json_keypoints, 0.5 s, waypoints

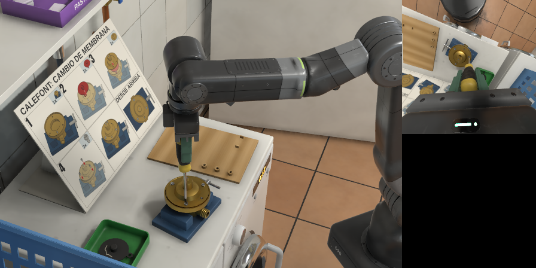R 541 -182 244, 0 0 -100, 35 94 0, 29. Camera 923 725 1152, -31 -68 -66, -91 40 1
{"arm": {"points": [542.0, -182.0, 364.2, 533.0, -205.1, 244.3, 549.9, -159.3, 244.1]}}

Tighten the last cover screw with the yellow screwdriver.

{"arm": {"points": [541.9, -183.0, 364.4, 556.1, -196.5, 244.4, 526.8, -170.2, 244.4]}}
